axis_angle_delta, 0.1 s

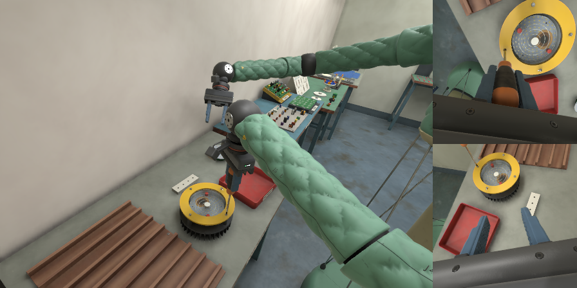R 833 -241 266, 8 70 -71, 99 -10 0, 50. L 769 60 220, 0 0 -100, 42 -91 0, 27. Base. Camera 841 551 658, -2 -85 -53, -100 -3 9

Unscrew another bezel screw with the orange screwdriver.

right position: 0.0 0.0 0.0
left position: -0.1 0.0 -0.3; rotation: 0.00 0.00 1.00 27.0; gripper: 0.0
base: 0.0 0.0 0.0
